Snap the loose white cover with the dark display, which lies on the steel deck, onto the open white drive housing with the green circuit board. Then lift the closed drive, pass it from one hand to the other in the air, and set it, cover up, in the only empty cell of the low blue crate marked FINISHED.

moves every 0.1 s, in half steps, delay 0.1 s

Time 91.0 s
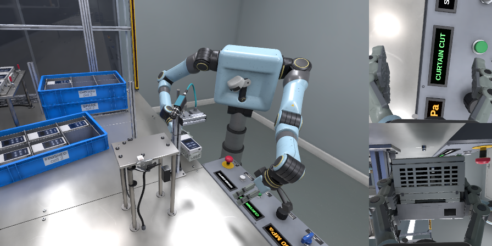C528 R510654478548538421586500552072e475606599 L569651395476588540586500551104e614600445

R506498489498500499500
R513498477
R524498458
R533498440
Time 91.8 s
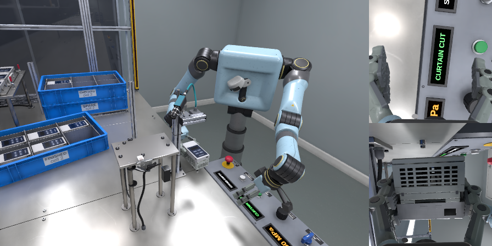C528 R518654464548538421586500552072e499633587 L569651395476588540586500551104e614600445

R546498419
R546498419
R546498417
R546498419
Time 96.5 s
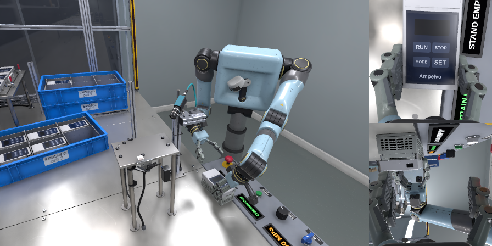C528 R541650449546537420587500550094e540645568 L548660408476588541586500550069e603602453

hold
hold
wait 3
L502496501
hold
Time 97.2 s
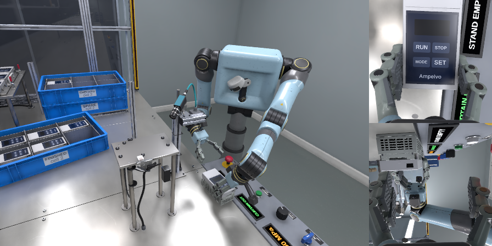C528 R541650449546537420587500550094e540645568 L548660408476588541586500550068e603602453

hold
hold
R502494501497498503500 L500490500
R505486504495494507500 L501482498500498500500
R510474508491488512500 L502468490500490500500
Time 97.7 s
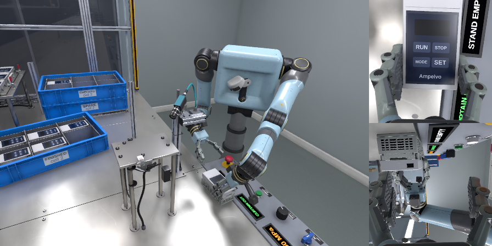C528 R541650449546537420586501550094e540645568 L548660408477588541586500550068e603602453

R513466511487484518500 L506456479500482500500
R517460513483482523500 L509444465502474501500
R518456513480480525500 L510438457502466501500
R518458513481480523500 L512438451502462501500
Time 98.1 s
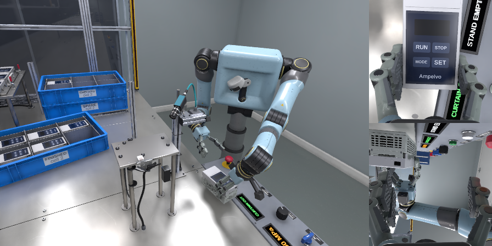C528 R543643451550536421580516558094e540645568 L549652404472589537580500560068e604602452

R518462515481480523500 L513440449500462500500
R519464518480478525500 L511440449500462500500
R519468518480478525500 L512438451500462500500
R519472518483478523500 L511442455499464502500
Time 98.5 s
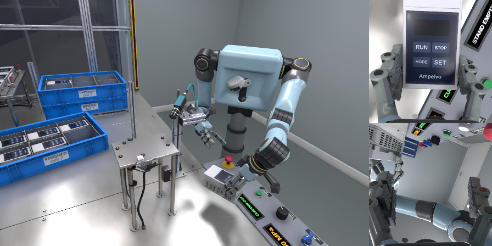C528 R547635454555534424566538565094e541645567 L551639393464589528560499580068e608599448

R517478517483478523500 L510448457499468502500
R515482516483476523500 L508462469502476501500
R511486515482476525500 L505474481500484500500
R508488512482478525500 L503488493
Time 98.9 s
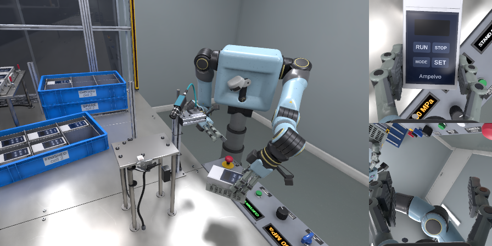C528 R550631457560534427550554567094e541645566 L553630385458589520542499591068e610595444

R508492507484480526500
R506494502484480524500 L502496501501500503500
R504496500486482520500
R502496501490486515500
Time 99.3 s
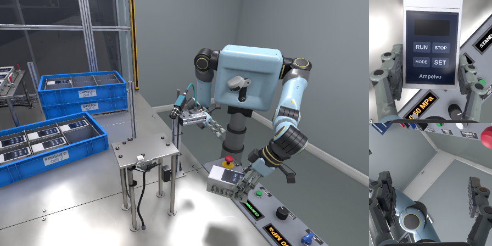C528 R552629459564538433526571565094e540646562 L554628384457589518538500593068e610595444

R501498503494492511500 L499498502
hold
hold
hold
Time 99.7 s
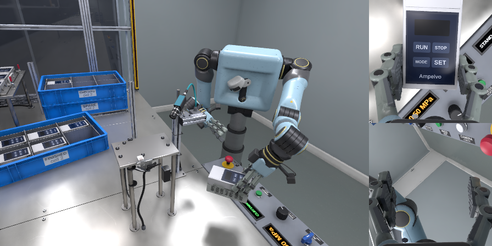C528 R552629459565540435515577562094e539646560 L554628384457589518538499593068e610595444

R502496501 L502494501
R502490501e499492497 L502488501e500490500
R500480500e499482497 L502478501e500478500
R500470500e498470499 L499466502e500466500
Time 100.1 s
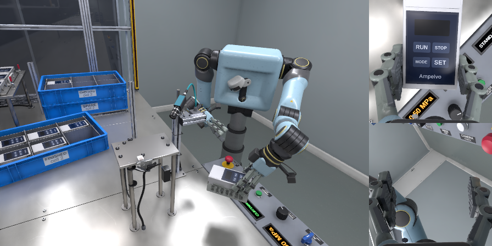C528 R553628459565540436515576563094e539646560 L554628384457589518538499593068e610594444

R499462502e498462499 L499458502e501458503
R501454503e498458499 L500452500e500452500
R501448503e498458495 L502444501e500448500
R502448501e498458493 L502446501e500450500
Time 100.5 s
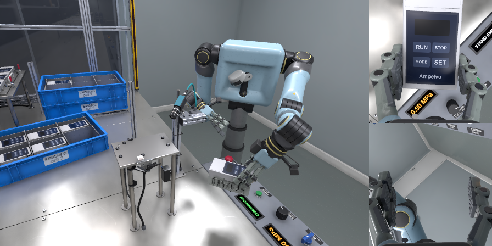C528 R552619459565540436515576563094e538639560 L554619383457589518538499593068e610586444

R500454500e499458497 L502450501e502452501
R500458500e500458500 L502456501e502454501
R501458503e497458501 L500454500e502454501
R501460503e499458502 L499456502e500456500
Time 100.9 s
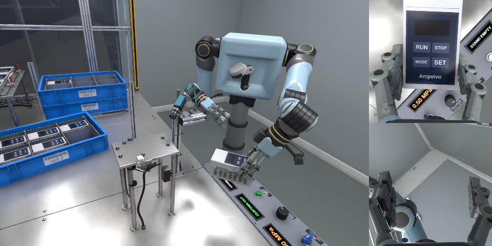C528 R552609458565540436516576563094e538630559 L554609383457589518538499593068e611576444

R501458503e498458499 L499456502e499456502
R500458500e498458499 L501456503e502456501
R500458500e500456500 L502456501e502454501
R502458501e500456500 L502454501e502454501
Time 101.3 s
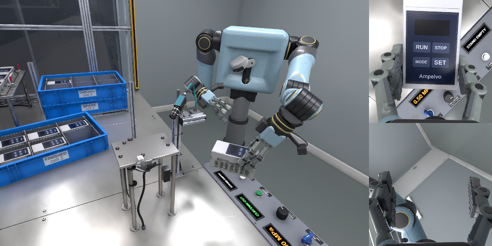C528 R552601459565540436516576563094e538622559 L554600384457589518538499593068e611567444

R501458503e500456500 L500456500e500454500
R499454502e498458499 L500452500e500454500
R499456502e498458499 L500454500e500454500
R502458501e500458500 L501456503e500456500
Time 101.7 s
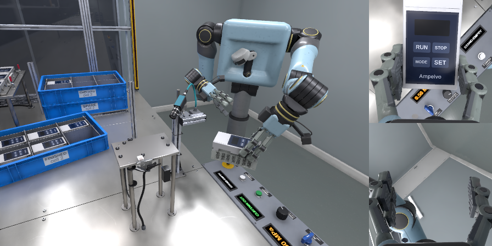C528 R552592459565540435516576563094e538613559 L554591383457589518537500593068e611557444

R502458501e500458500 L501456503e500458500
R502458501e500458500 L502456501e500458500
R499458502e497458501 L500454500e500456500
R499458502e497458501 L502456501e500456500
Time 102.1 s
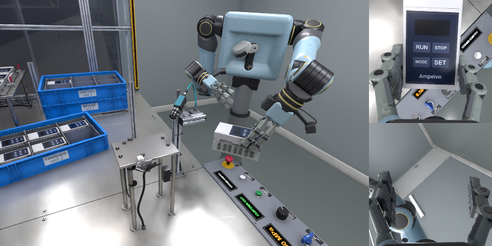C528 R553583459565540436515576563094e538604559 L554583383457589518537499593068e611548444

R499458502e497458501 L501456503e500456500
R502458501e500458500 L501456503e500458500
R502458501e500458500 L499456502e500456500
R502458501e500458500 L500454500e500456500
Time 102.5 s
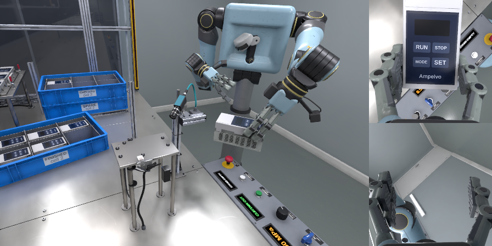C528 R552575459566539436515576563094e538595559 L554574384457589518538499593068e611539444

R499458502e498458499 L502454501e500456500
R501460503e499458502 L502456501e500458500
R501464503e500458504 L501462503e500460500
R502472501e502460507 L501472503e501464503
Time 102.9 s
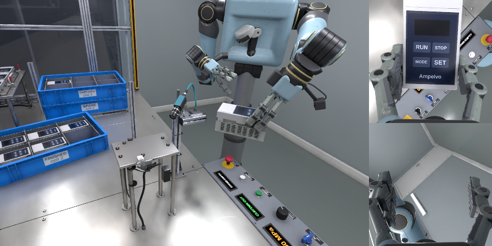C528 R552567459565540436515576563094e538587559 L554567383457589518538499593068e611530444

R500482500e500474504 L499482502e499478502
L500490500
hold
hold
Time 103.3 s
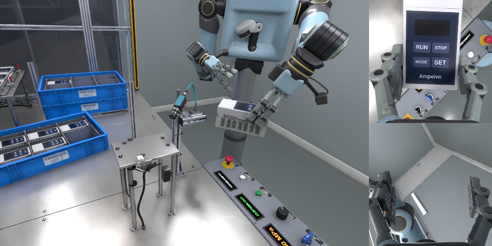C528 R552564458565540436516576563094e539581560 L554564384457589518538499593068e611526445

hold
hold
R501492503497496503506
R502488501493494506500
R501480498489490513500
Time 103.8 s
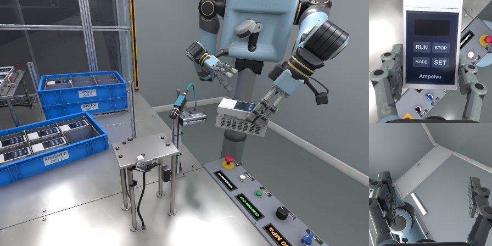C528 R552563459566540436514577562095e538581560 L554563384457589518538499593068e611526445

R501476496485486518500
R502476494481482523500
R503478493479478522500
R502478490479476522500
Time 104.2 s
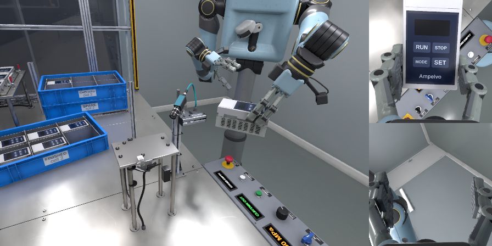C528 R553560458567540437502583556100e537582554 L554563383457589518537499593068e611526445

R501480487480476525500
R499480485478478524500
R499478480479478522500
R497478473479478522500
